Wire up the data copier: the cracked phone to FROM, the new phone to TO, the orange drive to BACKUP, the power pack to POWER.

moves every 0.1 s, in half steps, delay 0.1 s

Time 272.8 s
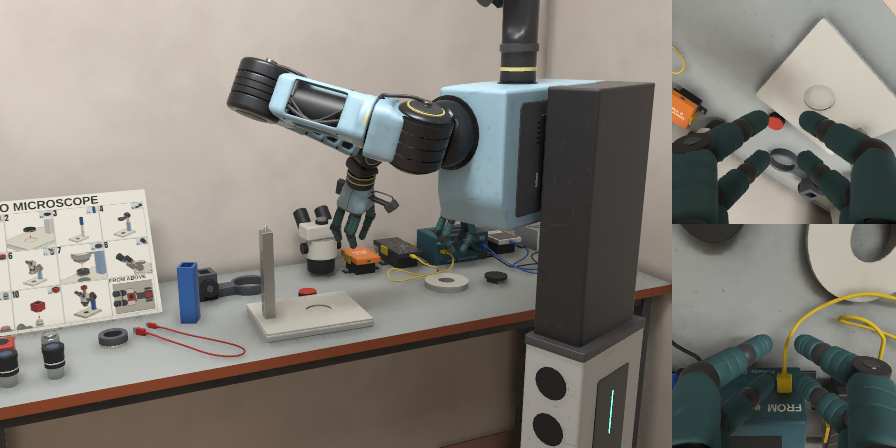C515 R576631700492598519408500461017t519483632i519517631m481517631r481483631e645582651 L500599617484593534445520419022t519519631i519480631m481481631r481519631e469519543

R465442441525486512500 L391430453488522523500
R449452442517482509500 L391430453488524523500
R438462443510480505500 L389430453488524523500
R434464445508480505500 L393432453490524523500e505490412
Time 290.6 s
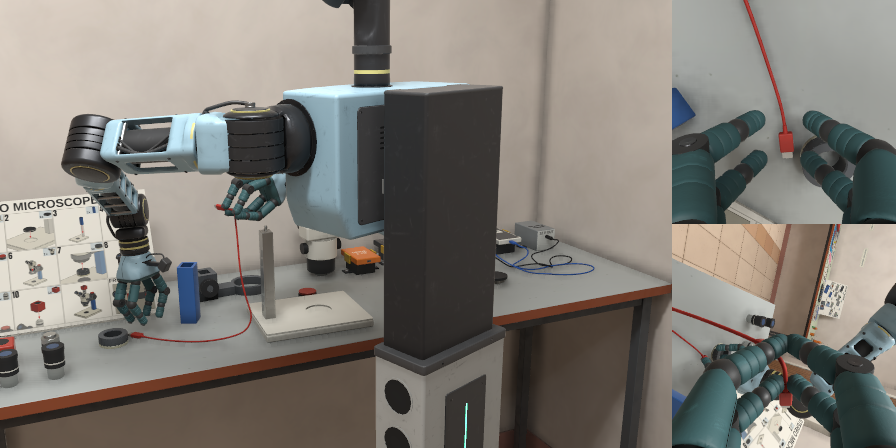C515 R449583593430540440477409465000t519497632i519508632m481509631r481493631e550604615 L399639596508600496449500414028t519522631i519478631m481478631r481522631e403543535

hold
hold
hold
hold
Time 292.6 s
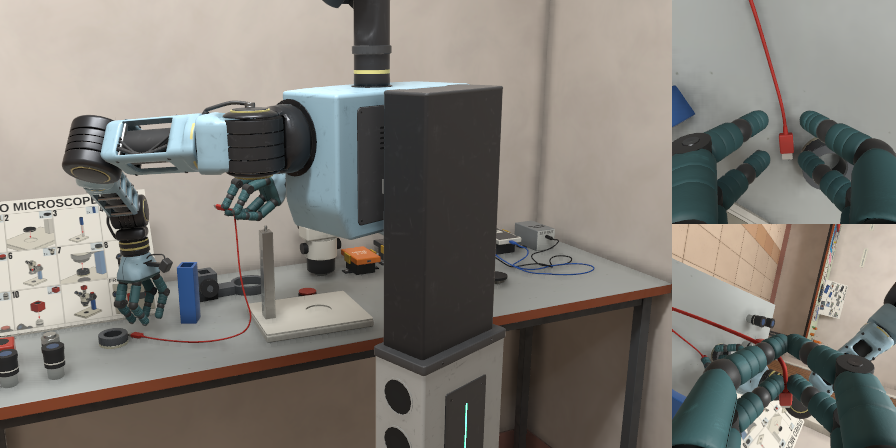C515 R449583593430540440477409465000t519497632i519508632m481509631r481493631e550604615 L399640597508600496457500410020t519519631i519482631m481482630r481518630e403544535

L502514502500464502500t500500501i500499501m500499501r500501501
L502516502500464500500
L502518502500468500500i500496501
L502520502502474500500
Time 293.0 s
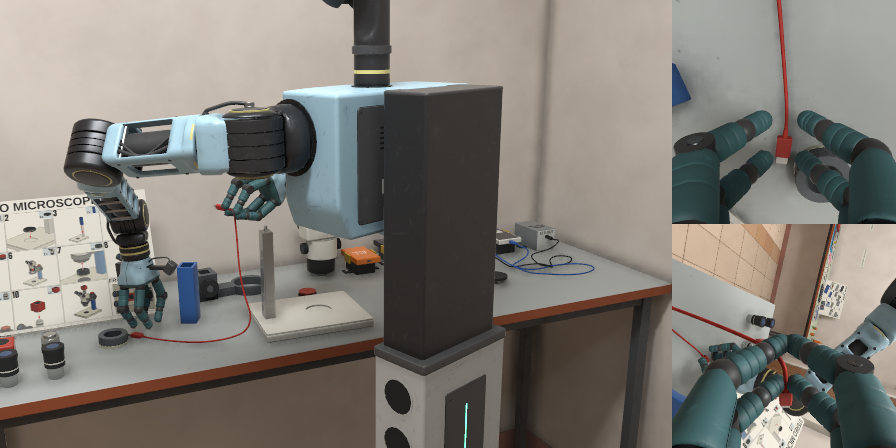C515 R449583593430540440477409465000t519497632i519508632m481509631r481493631e550604615 L399643597509600497473500404020t519518632i519482631m481482631r481518631e404545536

L502526500500482500500
L502530498m500499500
L502528500
L502522500
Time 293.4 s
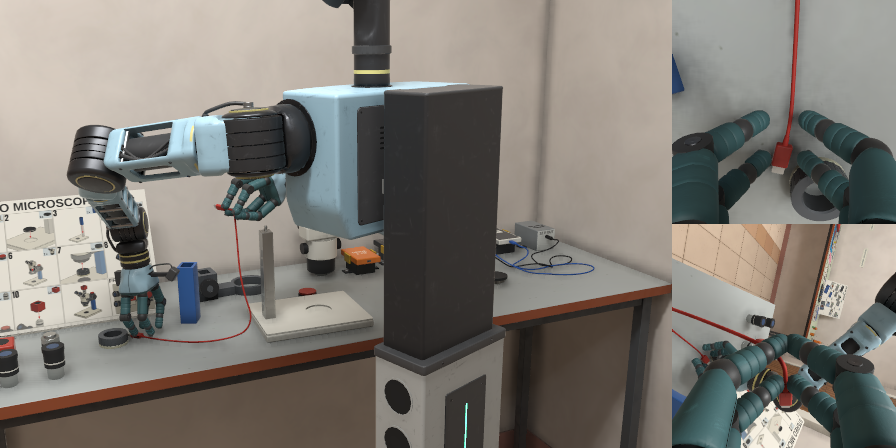C515 R449583593430540440477409465000t519497632i519508632m481509631r481493631e550604615 L398647597509600498481500402021t519519632i519481631m481481631r481519631e404548537

hold
hold
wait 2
Lt500498500i500501500m500501500r500498500
Lt500494500i500505500m500505500r500495500
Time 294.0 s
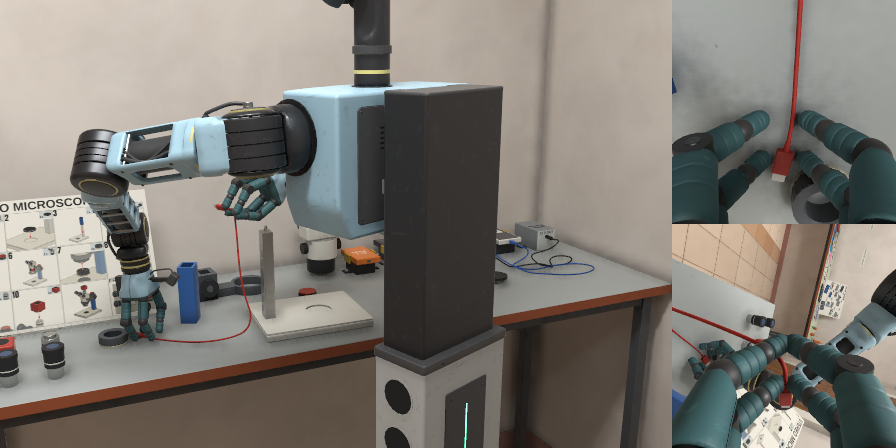C515 R449583593430540440477409465000t519497632i519508632m481509631r481493631e550604615 L398649598509600498481500402021t519518632i519481631m481481631r481519631e405549537

hold
Lt500494500i500505500m500505500r500494500
Lt500494500i500505500m500505500r500494500
Lt500494500i500505500m500501500r500499500
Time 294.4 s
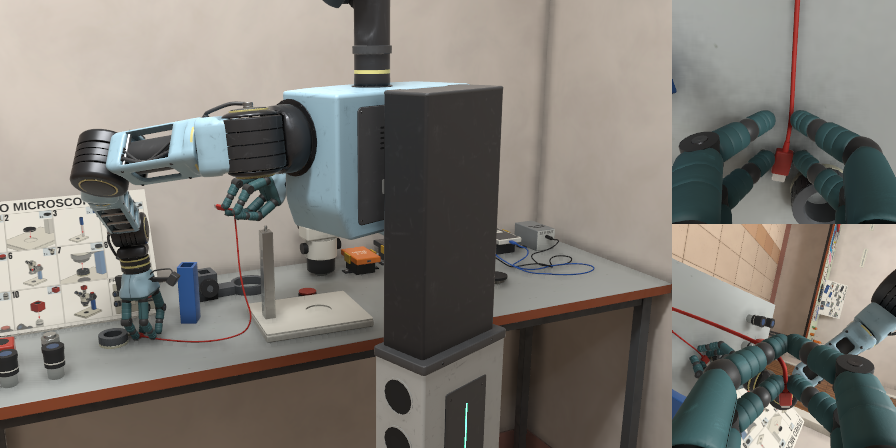C515 R449583593430540440478409465000t519497632i519508632m481509631r481493631e549604615 L399649598509600498481500402006t519510632i519488631m481485632r481515632e405549537

Lt500494499i500505500
Lt500495499i500505500r500500499
Li500505500
Lt500499499i500502499m500503499r500496499
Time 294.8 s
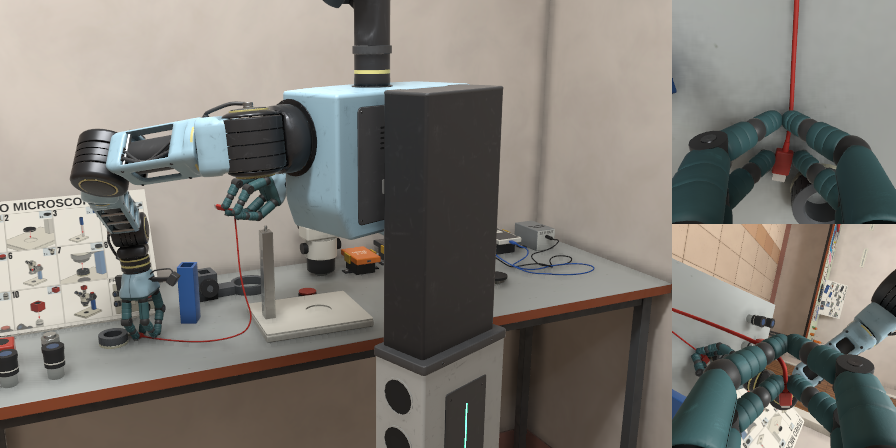C515 R449583593430540440478409465000t519497632i519508632m481509631r481493631e549604615 L399649598509600498481500402000t519505631i519491632m481485631r481515631e405549537

Lt500496498i500507497m500509497r500491497
Lt500493497i500510495m500512496r500487496
hold
hold
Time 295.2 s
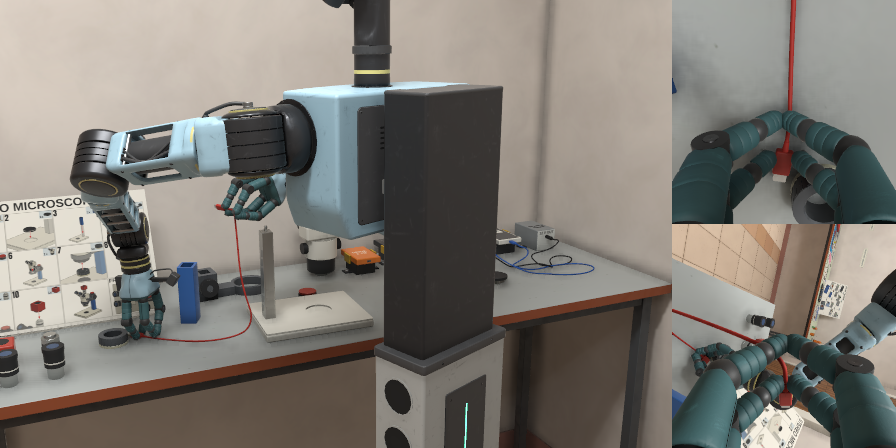C515 R449583593430540440478409465000t519497632i519508632m481509631r481493631e549604615 L399649598509600498481500402000t519504631i519493631m481486631r481514631e405549537

Lr500489496
Lt500498499i500504498m500506498r500494498
L510500497
L519500491i500504498
L531500488t500498499i500504498
L541498483500502500500
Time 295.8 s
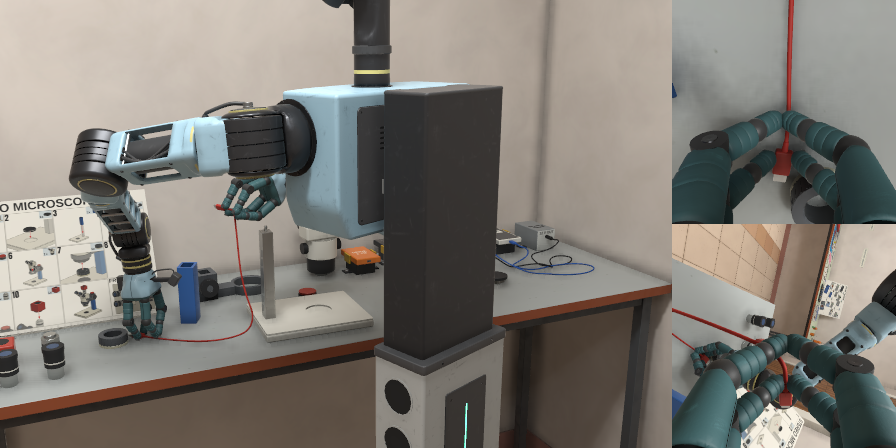C515 R449583593430540440477409465000t519497632i519508632m481509631r481493631e549604615 L400649597509600498481500402000t519505631i519492631m481486631r481514631e404549536

L548498482500506500500
L550500482500510500500t500498499
L550500482500512500500e495502482
L548500482500514500500
